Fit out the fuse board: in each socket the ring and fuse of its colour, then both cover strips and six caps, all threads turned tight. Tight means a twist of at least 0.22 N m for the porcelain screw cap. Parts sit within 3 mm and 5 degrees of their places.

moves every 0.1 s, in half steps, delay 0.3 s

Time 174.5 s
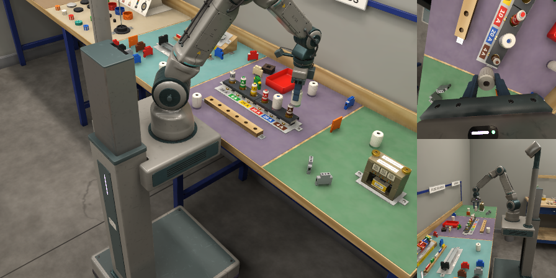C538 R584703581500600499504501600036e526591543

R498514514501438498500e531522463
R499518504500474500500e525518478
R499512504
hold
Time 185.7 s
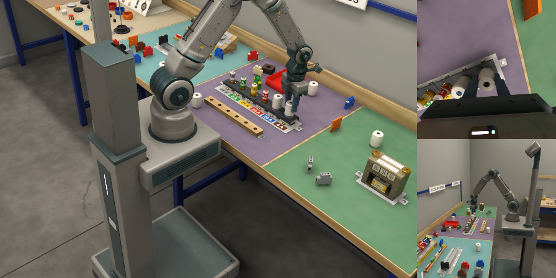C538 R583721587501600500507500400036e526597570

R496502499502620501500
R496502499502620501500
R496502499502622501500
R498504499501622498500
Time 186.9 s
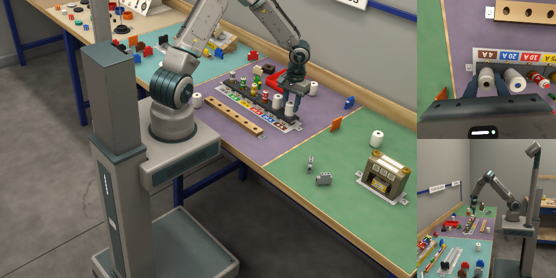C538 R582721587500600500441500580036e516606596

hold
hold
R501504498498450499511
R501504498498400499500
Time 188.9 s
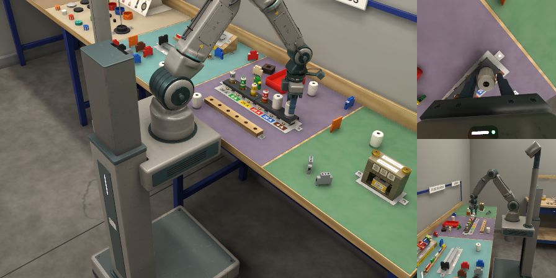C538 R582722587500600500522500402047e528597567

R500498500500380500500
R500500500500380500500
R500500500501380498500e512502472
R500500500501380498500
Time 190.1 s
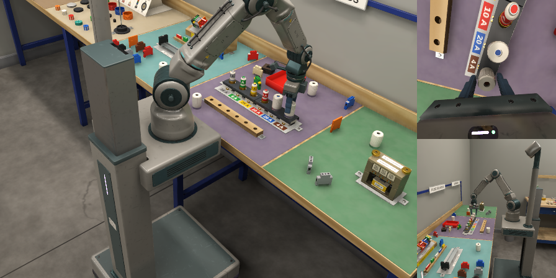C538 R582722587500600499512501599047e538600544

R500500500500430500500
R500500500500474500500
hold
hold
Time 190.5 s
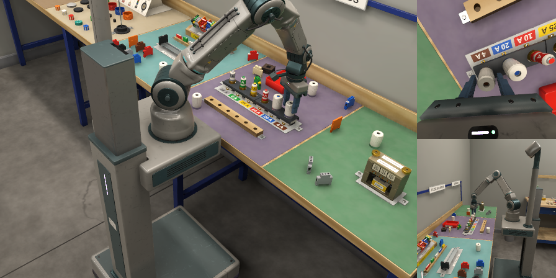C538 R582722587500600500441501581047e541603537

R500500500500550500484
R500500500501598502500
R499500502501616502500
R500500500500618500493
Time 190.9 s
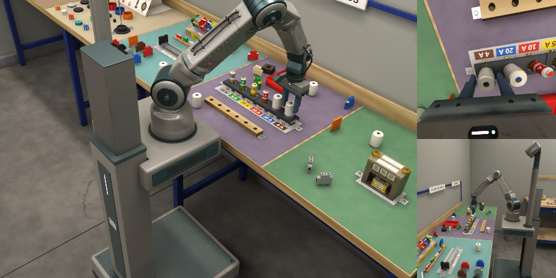C538 R582722586500600500451501587045e541603538

R500500500500618500500
R501500498502618501492
R501500498502618501500
R501500498502618501500
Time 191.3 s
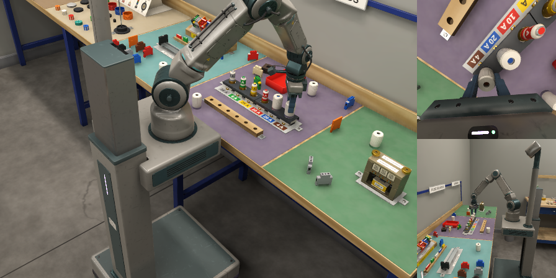C538 R582722587500600500524500597036e537600547

R499502498502618501500
R499502498502618501500
R499502498502618501500
R499502498500618500500
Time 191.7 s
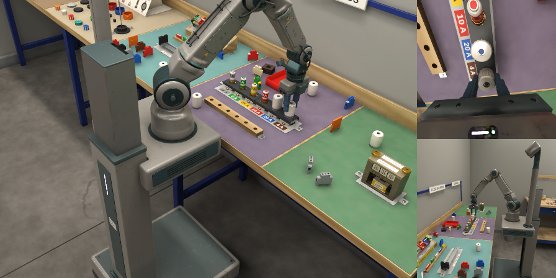C538 R582722587500600499590500543036e533598555

R499502498500618500500
R497502497500618500500
R497502497502618501500
R497502497502618501500
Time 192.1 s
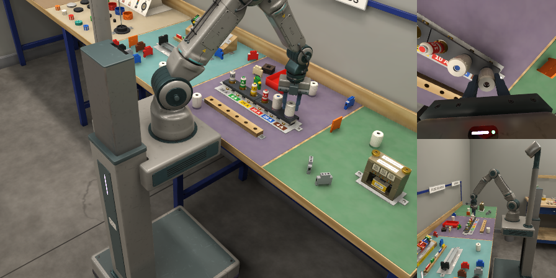C538 R583722587500600500586500449036e530597562

R497502497502616501500
R497502497502616501500
R497502497502618501500
R497502497502618501500
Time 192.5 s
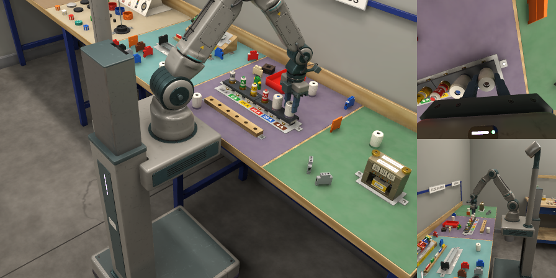C538 R583722587500600499516499401036e527598570

R496502499502618501500
R496502499502618501500
R496502499502618499500
R496502499502618499500
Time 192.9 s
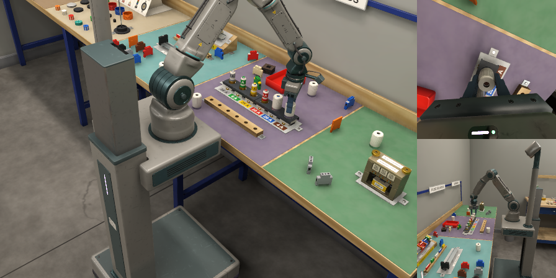C538 R583722587500600499434499425036e524599578

R498502499501618498500
R498502499501614498500
R498502499501594498500
R499502498501570498500
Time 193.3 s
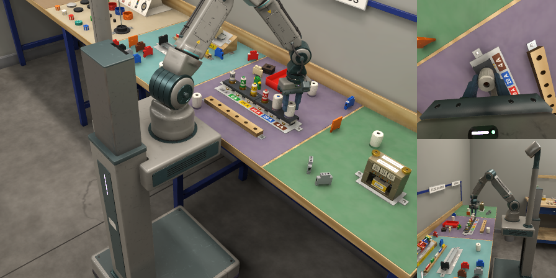C538 R583722587500600500400499492036e520602587

R499502498501550498500
R501502498501538498500
R500502500498524499500
hold
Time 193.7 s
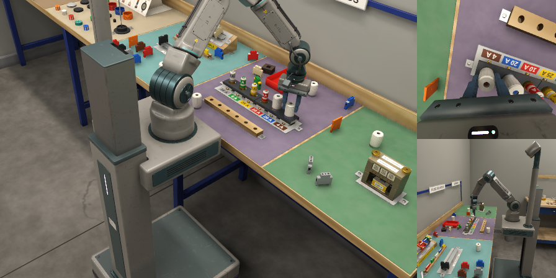C538 R582722587500600500416500554036e518604592

hold
R500502500501504498511
hold
hold
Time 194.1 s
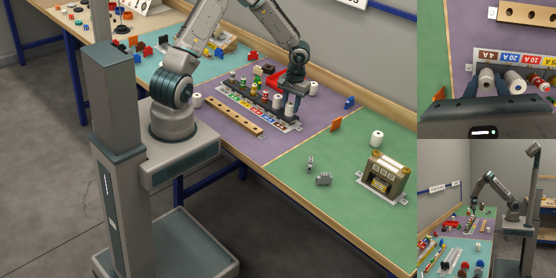C538 R582722587500600500422500562036e517605593

hold
R500496500500498500500
R500476500500490500500
R503454503500476500500
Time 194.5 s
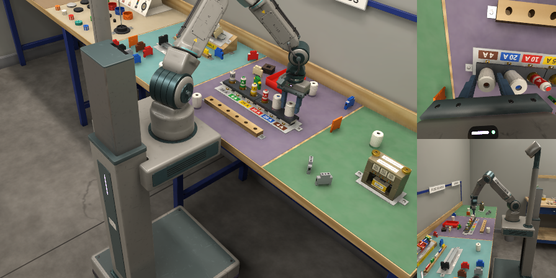C538 R582722587500600500423500563047e517605593

R512450518500444500500
R525460538499414502500
R537476558498400501500
R544488571500398500500
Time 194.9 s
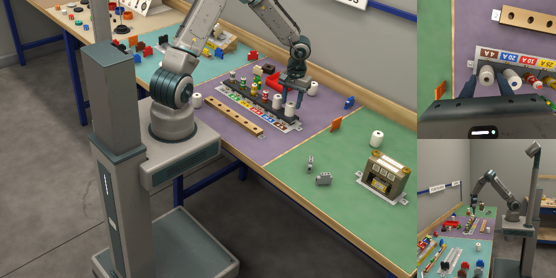C538 R584714589500600500407500537047e515601590

R547496576500398500500
R549498576500400500500
R548500578500400500500
R548502578500398500500
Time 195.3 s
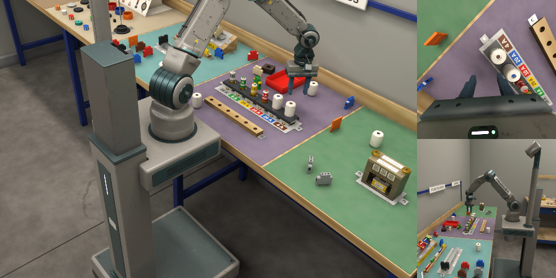C538 R594711604500600499407500463047e521604589

R547502576500398500500
R548500574502398501500
R548502574502400501500
R545504569501400498500
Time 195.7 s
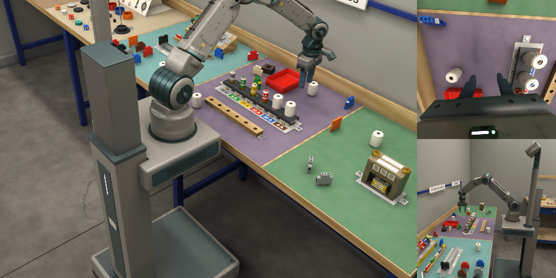C538 R603711619500600499450499414047e530613591

R537508560501398498500
R530510548500398500500
R522518531500398500500
R513522518500406500500
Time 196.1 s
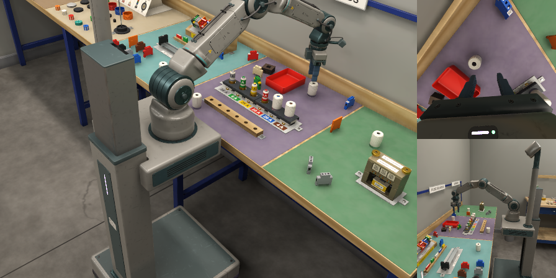C538 R613712635500600499532499405047e540625592

R506522510502440499500
R501522502
R500514500500496500500
hold
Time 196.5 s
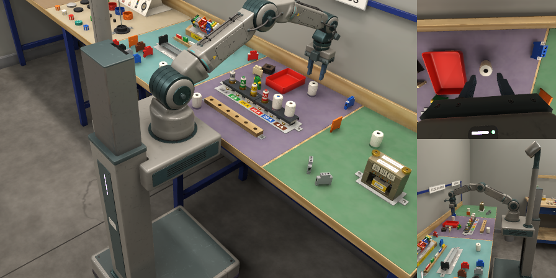C538 R615717639500600500577500436047e546632591

hold
hold
R499522502500502500507
R501542504
R501548502
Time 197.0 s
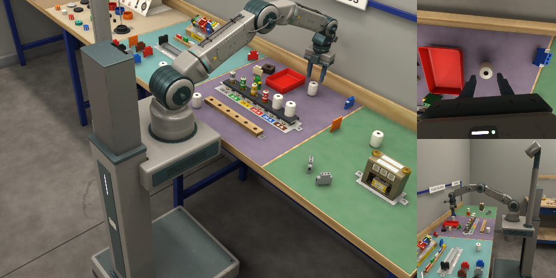C538 R615718638500600500577500436047e546633592

R500538500
R498528499
R500520500
R500510500
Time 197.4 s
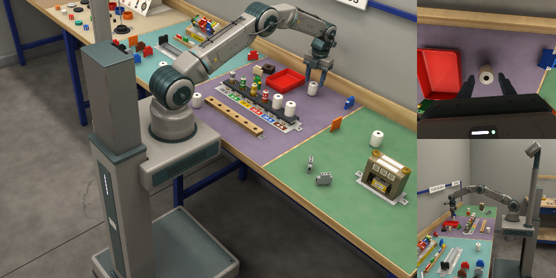C538 R615727639500600500577500436054e548638593

R500504500
hold
hold
R500500500500500500460
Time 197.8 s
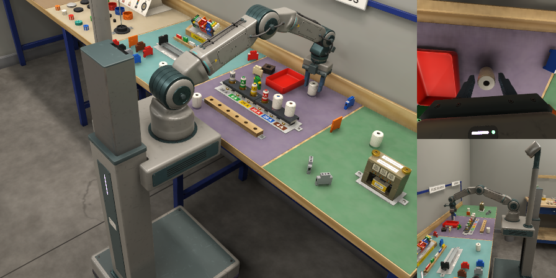C538 R615730639500600500577500436054e548639593

R500500500500500500460
R500500500500500500460
R500500500500500500490
R500494500500500500490
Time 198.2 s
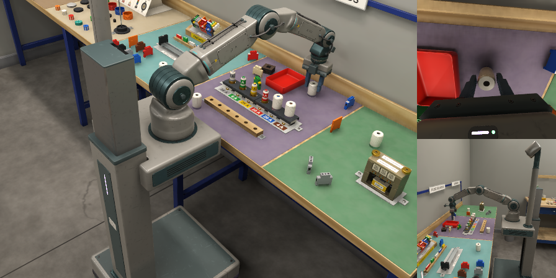C538 R615730639500600500577500436036e548639593

R500470500501500498490
R499440498501494498500
R495414496500472500500
R490406493500446500500
R473412484500418500500
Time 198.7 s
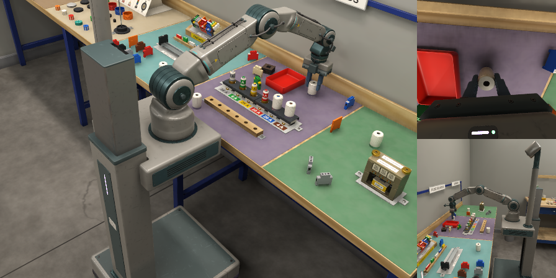C538 R615726639501600500577499436036e547635592

R451426474500400500500
R433450466498392499500
R420474459498388499500e458418451
R414490457498388499500
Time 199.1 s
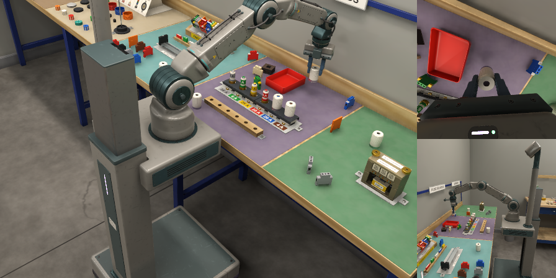C538 R609706636500600501599500488036e542621585

R413496456498388499500
R413498456500388500500
R413500456500388500500
R415500455498390499500
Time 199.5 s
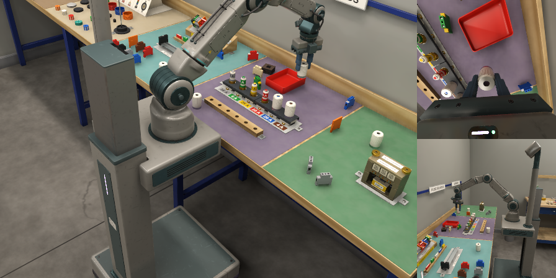C538 R592702627501600500576499565036e534604574

R416500458498390499500
R427502463500388500500
R440502469500388500500
R455504477498390499500
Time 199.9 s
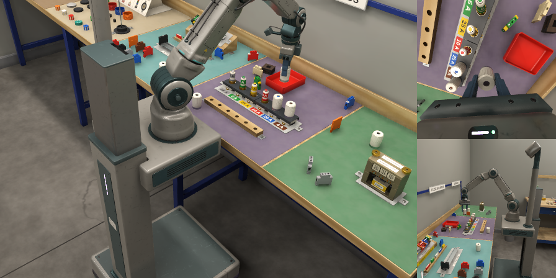C538 R576702618501600500514500599036e526594561

R465508484498396499500e510500463
R480516490499430502500e523510469
R491520493499468502500e524512482
R496514499500490500500e514508494
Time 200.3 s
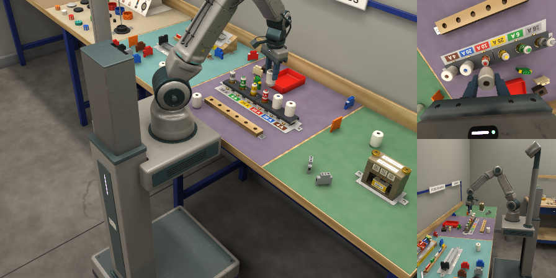C538 R563703612501600500437501577036e524592553

hold
hold
hold
R502508501
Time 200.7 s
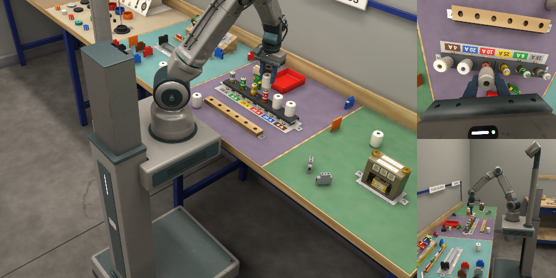C538 R561706611500600500420500560036e528593551

R504516499e520512497
R502532499e533522493
R502544499e539528494
R500546500e538530498
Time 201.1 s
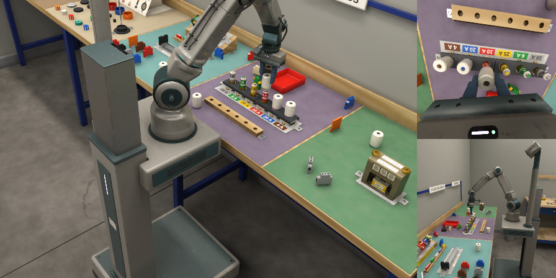C538 R562707611501600500420500560036e529594550

R500538500
R500528500
R500518500
R500512500
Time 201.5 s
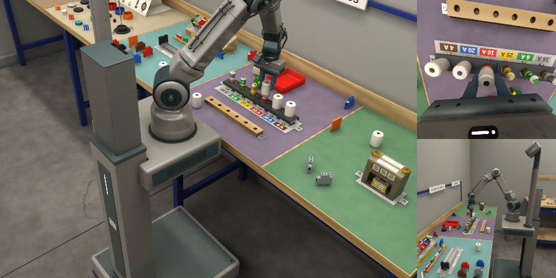C538 R562717611500600500420500560036e537600550

R500508500
R500504500
hold
hold
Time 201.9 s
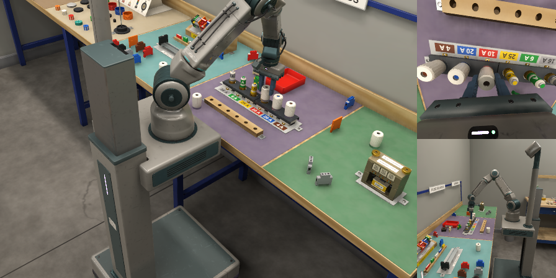C538 R562720611501600500420500560036e538601551

R500504500499550502500
R502504499499600502500
R502504499499620502500
R502504499501622502500
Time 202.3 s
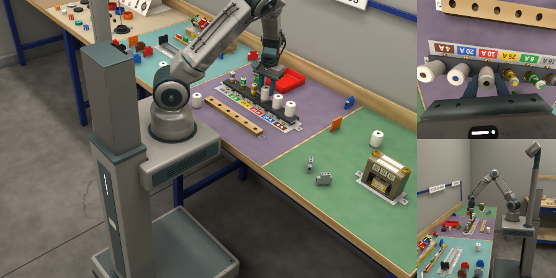C538 R562720611500600500437500578036e537601552

R502504499501622502500
R501504496502622501500
R501504496502622501500
R501504496502624501500
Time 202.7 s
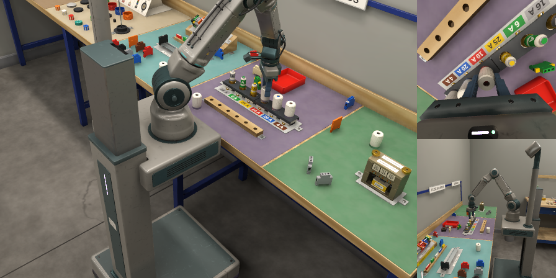C538 R562720611500600500509500600036e531597559

R501504496502624501500
R499504496502622501500
R499504496502622501500
R499504496500622500500
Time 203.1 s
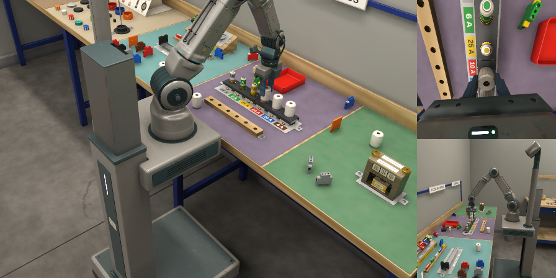C538 R562720611500600500584500555036e525595566

R499504496499622502500
R497504495501624502500
R497504495501624502500
R497504495499622502500
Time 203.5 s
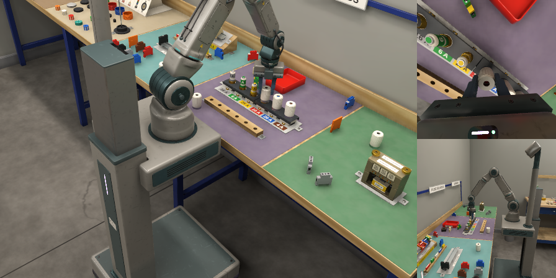C538 R562720611501600500595499469036e520595572

R497504495499622502500
R497504497501622502500
R497504497501622502500
R497504497502624501500
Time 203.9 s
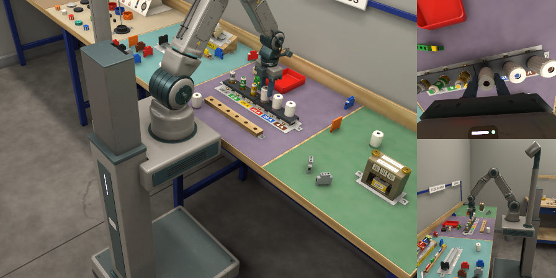C538 R562720611501600500525499403036e515595579

R497504497502624501500
R499504498502622501500
R499504498502622501500
R499504498502622501500
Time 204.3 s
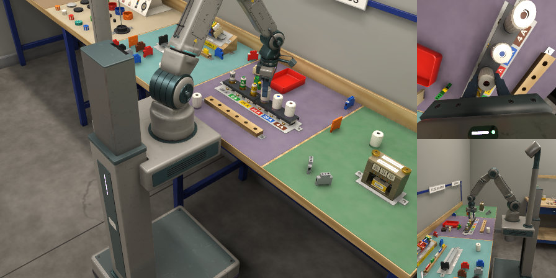C538 R562720611500600499449500414036e509596586

R501504498502622499500
R501504498502622499500
R501504498502624499500
R502504499501624498500
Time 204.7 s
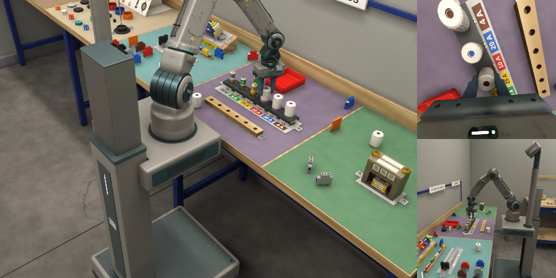C538 R562720611500600500400500497036e504598593

R503504497501622498500
R503504497501614498500
R503504497500572500500
R503502497500528500500
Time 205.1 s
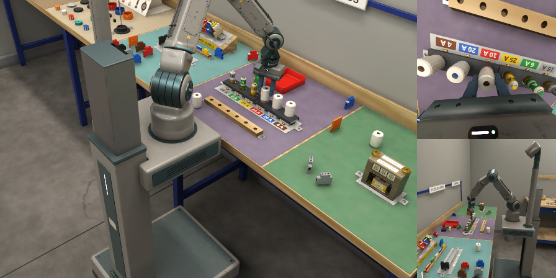C538 R562720611500600500427500569036e498602601

hold
hold
R500500500
hold
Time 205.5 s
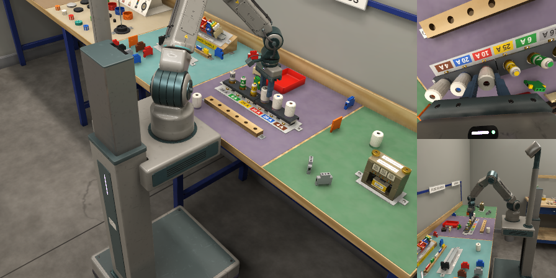C538 R562720611500600500453500588036e496604604

hold
hold
R501502498500452500511
R501502496500402500500
R501502498500380500500
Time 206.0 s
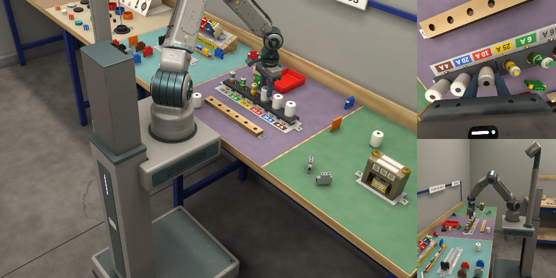C538 R562720611500600500450500586036e496604604

R499500502498378499500
R497500503498380499500
R498500501500380500500
R500500500500380500500
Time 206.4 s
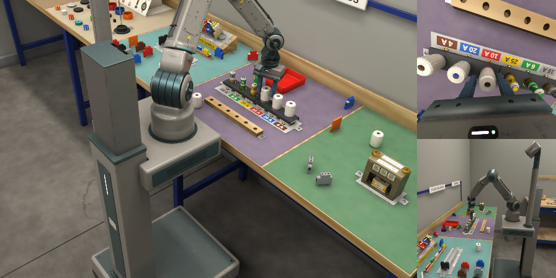C538 R562721611500600499401500516047e502600597

R500498500500380500500
R500500500500380500500
R500500500500380500500
R501500498500380500500
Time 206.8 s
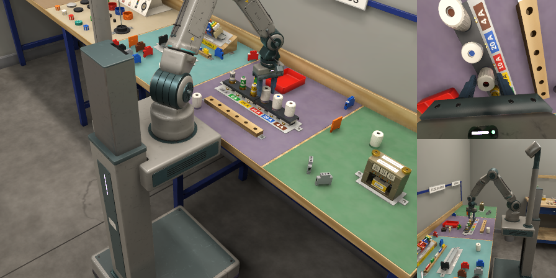C538 R562721611501600500425500433047e507597589

R501500498498380499500
R500500500498380499500
R499500502500380500500
R500500500500380500500
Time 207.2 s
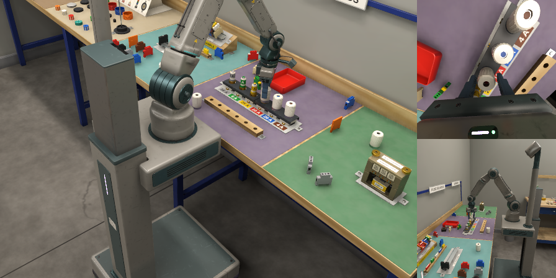C538 R562721611501600500505500400047e513595582

R501500498498380499500
R500500500498380499500
R500500500500380500500
R500500500500380500500
